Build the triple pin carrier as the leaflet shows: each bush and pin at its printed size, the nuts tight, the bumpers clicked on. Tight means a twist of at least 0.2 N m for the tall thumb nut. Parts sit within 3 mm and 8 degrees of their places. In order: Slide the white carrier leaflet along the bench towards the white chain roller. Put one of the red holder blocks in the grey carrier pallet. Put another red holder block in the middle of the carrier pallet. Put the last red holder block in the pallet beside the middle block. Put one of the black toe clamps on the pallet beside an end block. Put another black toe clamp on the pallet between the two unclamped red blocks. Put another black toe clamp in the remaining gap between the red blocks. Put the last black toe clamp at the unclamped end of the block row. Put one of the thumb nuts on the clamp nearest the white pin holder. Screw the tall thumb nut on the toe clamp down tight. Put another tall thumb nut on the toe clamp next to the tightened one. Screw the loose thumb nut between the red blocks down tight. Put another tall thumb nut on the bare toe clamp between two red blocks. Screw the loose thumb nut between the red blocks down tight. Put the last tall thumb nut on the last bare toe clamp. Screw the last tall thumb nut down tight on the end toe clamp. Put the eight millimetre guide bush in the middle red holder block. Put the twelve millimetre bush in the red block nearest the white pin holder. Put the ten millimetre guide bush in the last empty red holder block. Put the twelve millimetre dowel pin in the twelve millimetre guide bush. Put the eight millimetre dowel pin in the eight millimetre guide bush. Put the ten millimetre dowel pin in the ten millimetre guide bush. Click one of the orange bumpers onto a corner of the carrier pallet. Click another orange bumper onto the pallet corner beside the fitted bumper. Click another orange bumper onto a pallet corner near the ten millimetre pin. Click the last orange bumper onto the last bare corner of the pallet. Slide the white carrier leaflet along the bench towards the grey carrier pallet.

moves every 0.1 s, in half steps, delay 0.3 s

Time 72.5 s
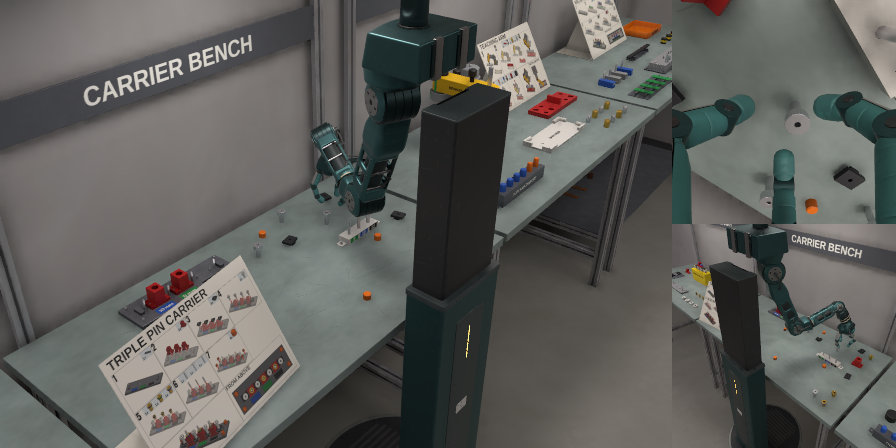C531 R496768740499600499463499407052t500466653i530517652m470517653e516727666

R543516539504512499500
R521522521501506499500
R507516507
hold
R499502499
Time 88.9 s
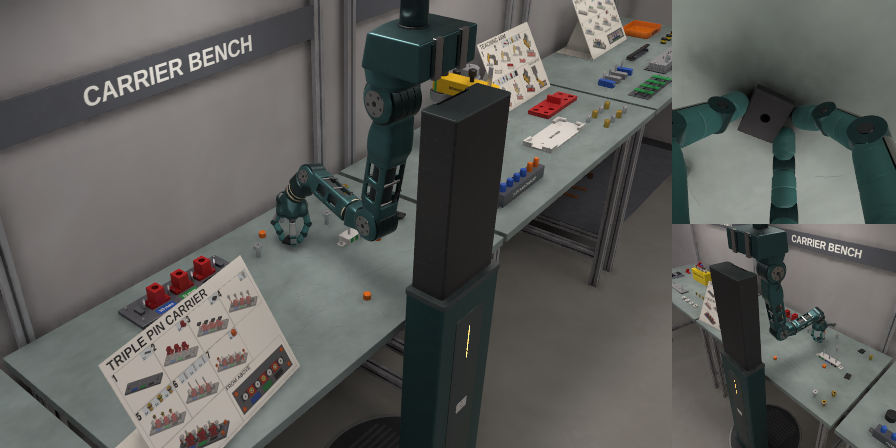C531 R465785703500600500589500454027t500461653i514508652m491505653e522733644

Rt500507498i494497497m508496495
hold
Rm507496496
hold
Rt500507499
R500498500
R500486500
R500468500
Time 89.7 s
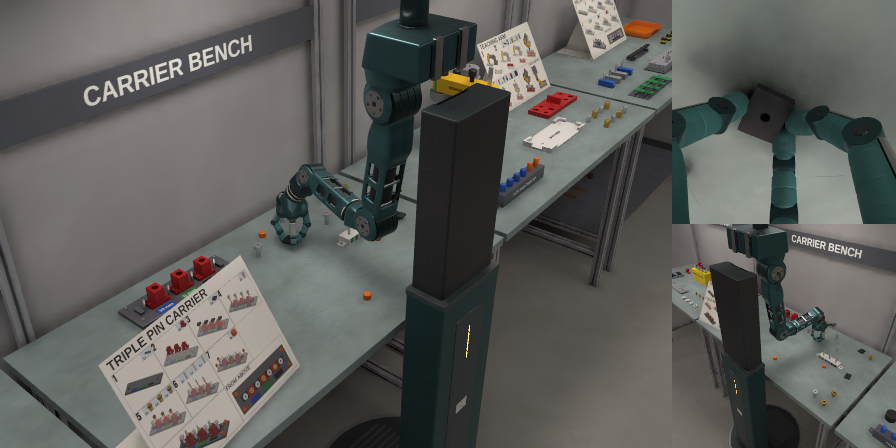C531 R465785703500600500589500454022t500461652i509505649m493504652e522733644

R499444501500498500500
R496428501499496499500
R483436500499482499500
R465458499497462497500
R445480499496438496500
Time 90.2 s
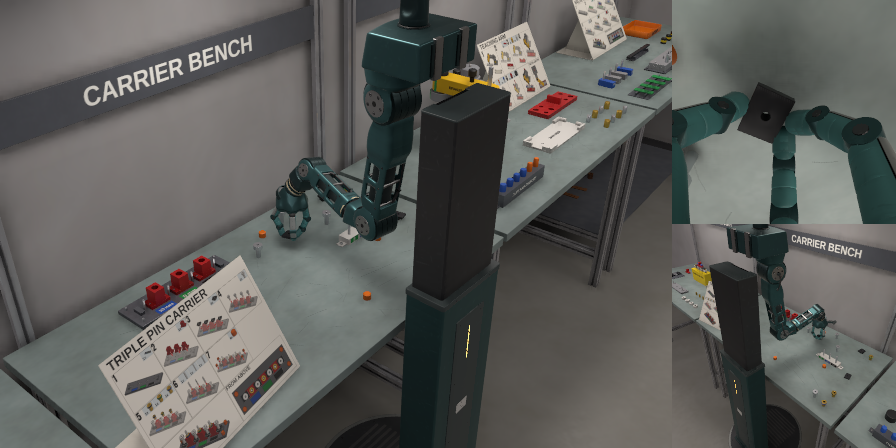C531 R465776703500600500589500455021t500461653i509505649m493504652e520732646

R431494499496418496500
R424498498497408497500
R425498496499404501500
R429496495500404503500
R433496493501404504500
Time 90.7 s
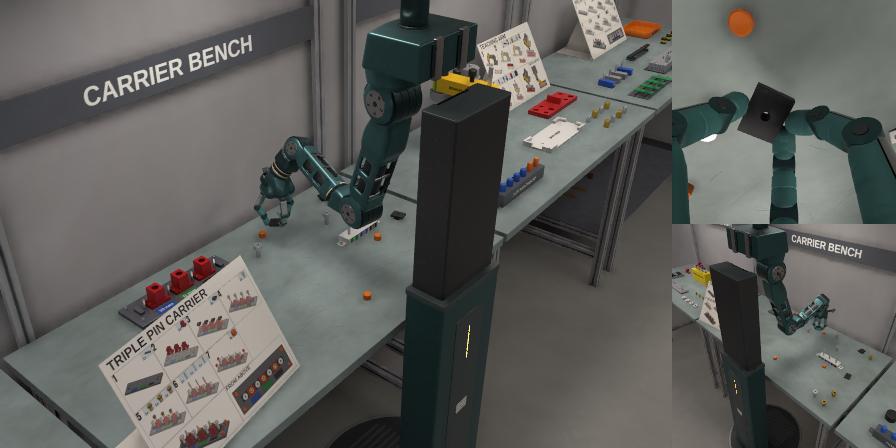C531 R453768703504600499600496498021t500461653i509505649m493504652e511729656

R436494493507404507500
R438494492513404507500
R439496493517406508500
R442496496523406511500
R445496499527408513500
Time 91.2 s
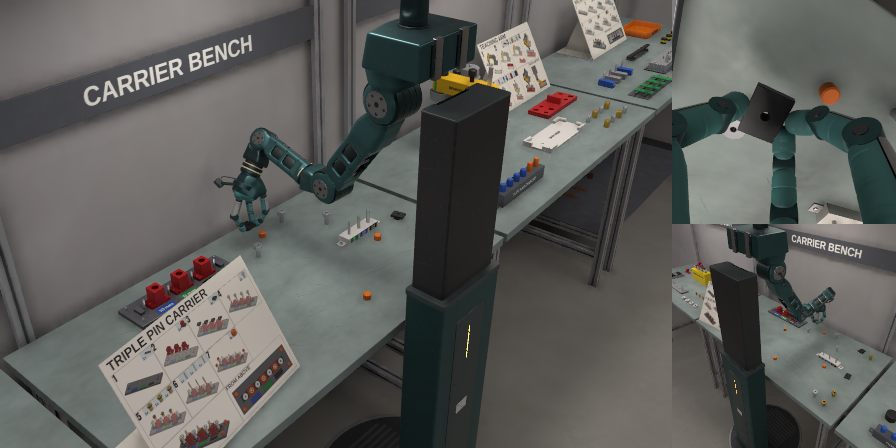C531 R434768701501600504562496579021t500461653i509505649m493504652e493718669

R448496499531410511500
R452496497534408511500
R459498496533408507500
R467500493530408501500
R474500489527408496500
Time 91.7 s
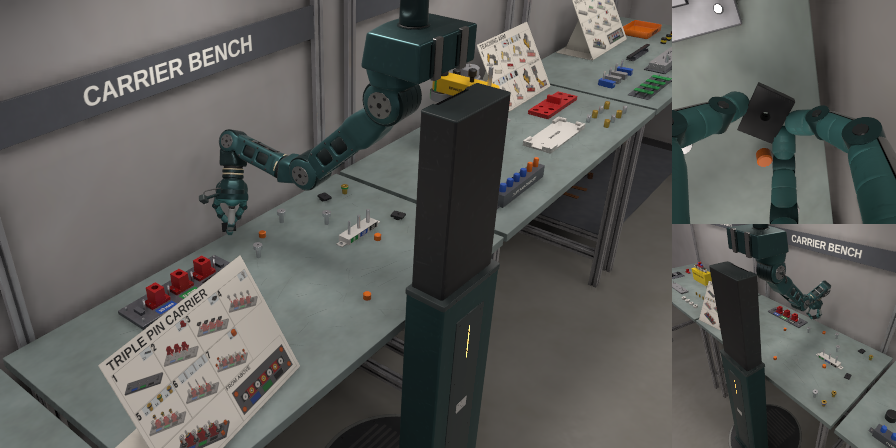C531 R416767701478595522471472592021t500461653i509505649m493504652e478709668

R484498485523408489500
R493498482518408482500
R501498476515408476500
R506496472513408470500
R510498467511408469500
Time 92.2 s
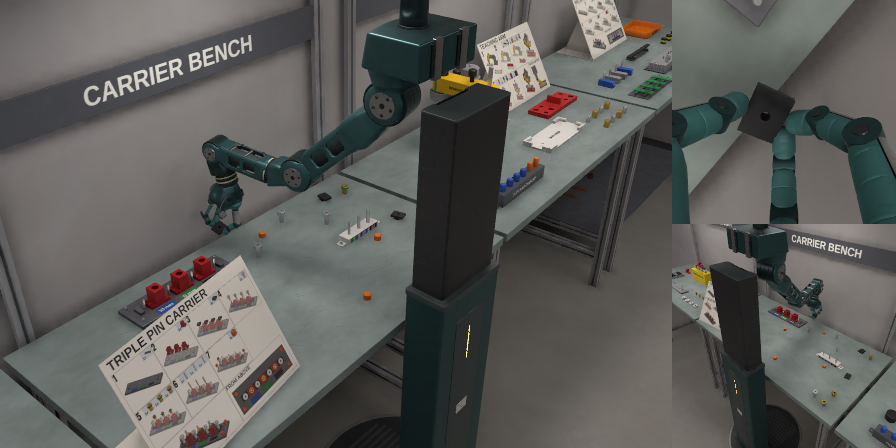C531 R409767699463591519416458536021t500461653i509505649m493504652e474707664

R511498466508408469500
R508498466507408473500
R507498465506406475500
R507500462504404479500
R503500460501404484500
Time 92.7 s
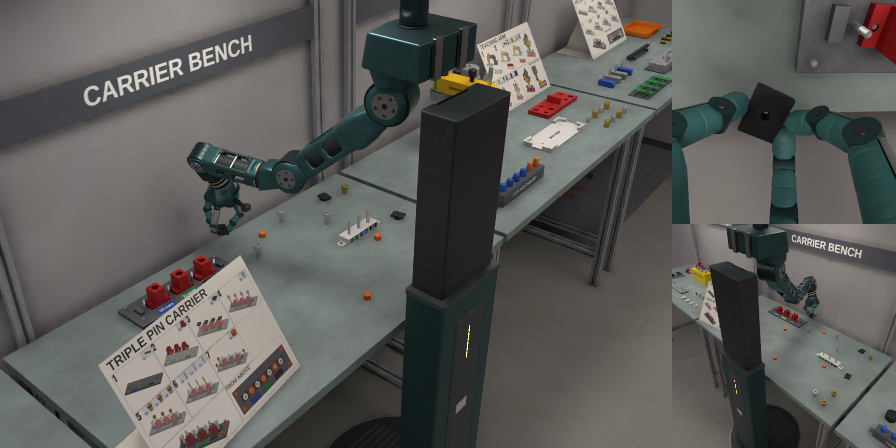C531 R411766690479598502414483451021t500461653i509505649m493504652e470705658

R503502460501404490500
R503502460501404493500
R505502458501404496500
R504500456500404500500
R505502458501410504500
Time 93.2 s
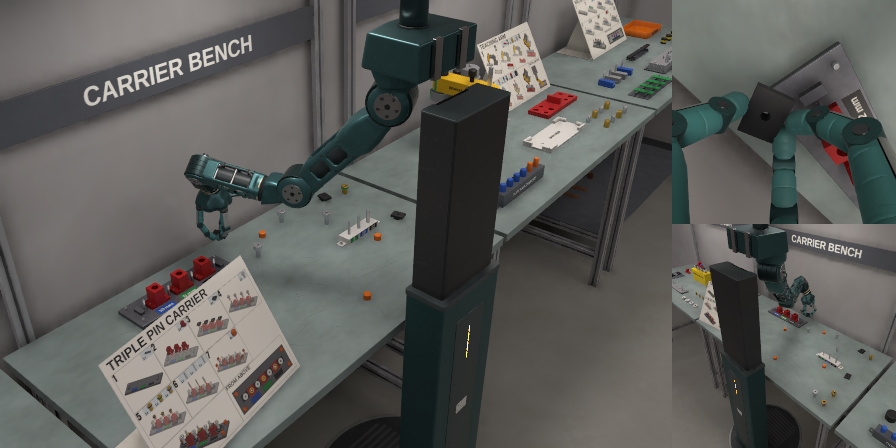C531 R412766680499600495485495401021t500461653i509505649m493504652e474712649

R505504460503420506500
R504512470504442504500
R503516483503464503500
R503512491500482503500
hold
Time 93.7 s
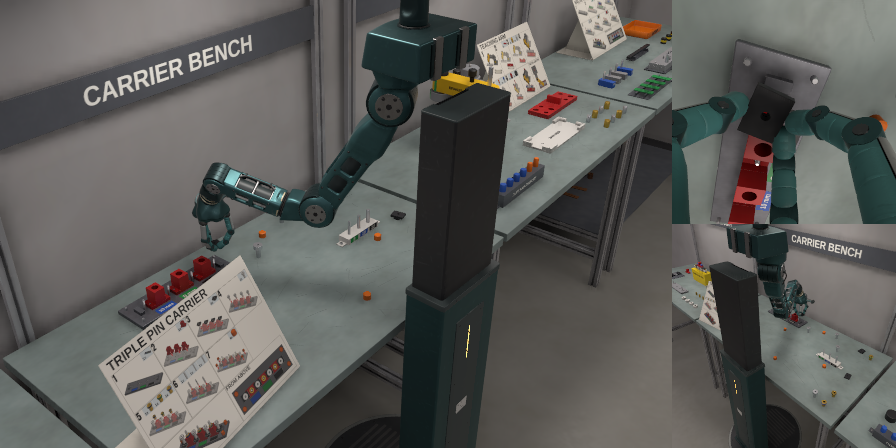C531 R414767668502600499566498425021t500461653i509505649m493504652e488722643

hold
hold
R497506497508508494500
R496512493516514490500
R497508494513510493500
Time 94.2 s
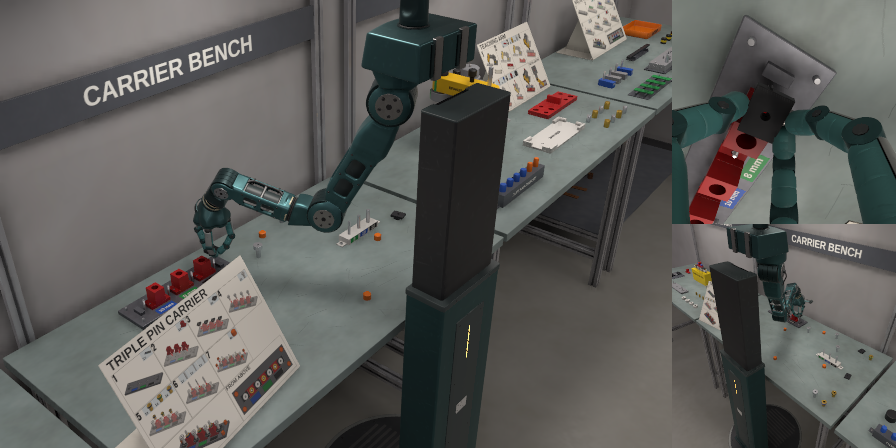C531 R414770666500600500578500437021t500461653i509505649m493504652e491724642

R499502499
hold
hold
hold
hold
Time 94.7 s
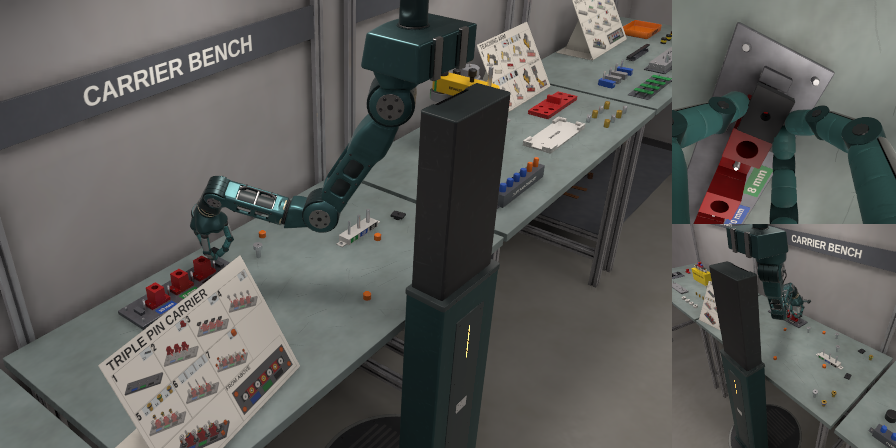C531 R413771665505600508573502432021t500461653i509505649m493504652e488723640

R499504499503500500500
R500508497504498501500
R501512499
R501512501
R501512501
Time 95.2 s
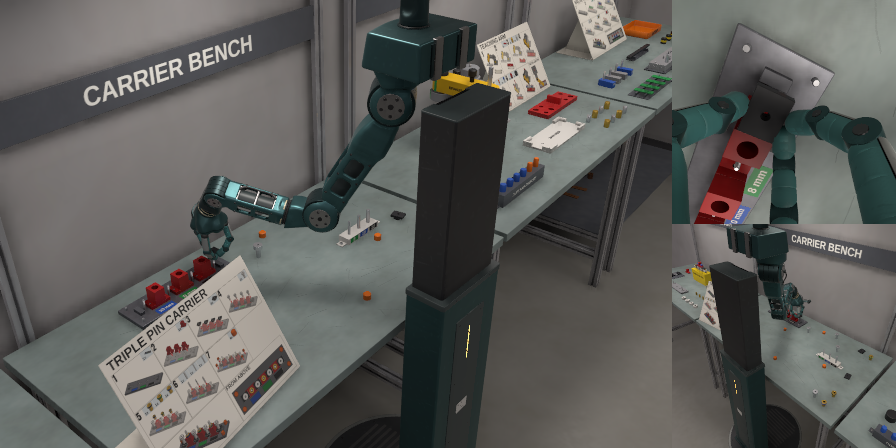C531 R413772665505599509573502432021t500461653i509505649m493504652e488723640

R500512500
R500514500
R500516500
R500516500
R501514499
